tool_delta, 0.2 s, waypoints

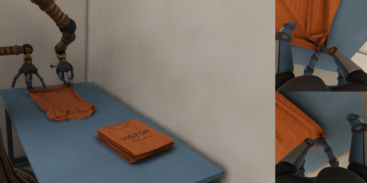R -529 624 2127, 18 98 11, 83 -21 51, 0, tips 0 -7 179, 115 0 177, 3 11 177, -116 0 177. L -782 629 1969, 0 100 0, 11 0 -99, 0, tips 0 7 180, 116 0 177, 2 -12 179, -116 0 177. Base. Camera 1489, 2 30 96, 100 -7 0

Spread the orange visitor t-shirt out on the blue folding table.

R500500497501500501500t500531476i500500500m497462470r500500500 L500500500501499482500t500468476i500500500m498543466r500500501 B500500500
